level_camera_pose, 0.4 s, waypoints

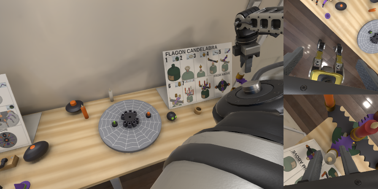R 464 304 531, 40 92 -6, -15 0 -99, 36. L -310 20 109, 0 100 0, 67 0 74, 110. Base. Head -48 41. Camera 1318, 0 66 75, 100 0 0
R616576383540592494485500401036 L423505277500600500567500574110 B500500500 E500500

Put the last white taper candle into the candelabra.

R606561383541591497493500400036
